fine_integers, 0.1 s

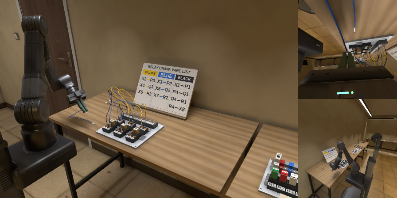R 359 21 108, -9 -76 -65, 99 -13 1, 5. Base. Camera -372 -1022 677, 73 56 -39, 59 -80 -5
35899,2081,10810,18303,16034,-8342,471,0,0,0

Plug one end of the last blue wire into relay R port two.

35874,1482,17120,18756,16147,-7794,40,-1,6,1
